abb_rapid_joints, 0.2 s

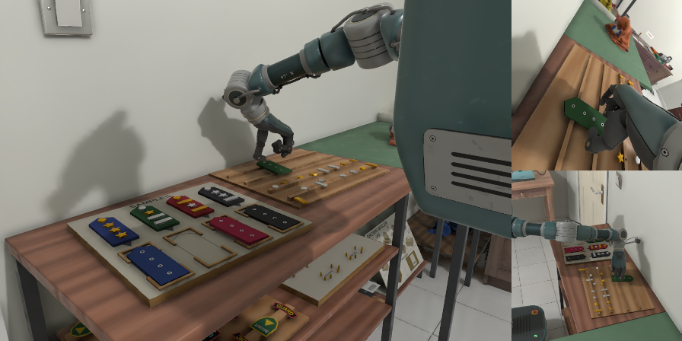R joints 94 25 -123 53 -98 91 -51, 658 -309 888, 0 -1 -100, -20 -98 1, 32, tips 16 15 108, 16 79 109, 6 43 74, -10 40 66, -21 39 59. Torso joints 686. Base. Camera -37 399 1175, 70 -65 -30, -68 -73 -1
MoveAbsJ [93.9,25.1,-122.8,52.5,-97.7,90.6,-50.8], vmax, fine, tool0;
g_MoveTo 31.5;
Set_thumb [15.9,14.6,108.1];
Set_index [15.7,78.7,108.5];
Set_middle [6.0,43.5,74.0];
Set_ring [-9.5,40.5,66.1];
Set_little [-21.4,38.6,59.1];
Set_torso [686.5];
Set_base [0.0,0.0,0.0];

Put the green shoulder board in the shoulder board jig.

MoveAbsJ [93.3,24.9,-122.8,52.0,-97.8,90.2,-50.7], vmax, fine, tool0;
Set_thumb [15.9,14.5,108.1];
Set_index [15.4,78.7,108.4];
Set_middle [6.0,43.8,73.3];
Set_ring [-9.5,40.5,66.2];
Set_little [-20.5,38.7,58.8];
Set_base [0.0,-0.1,0.0];
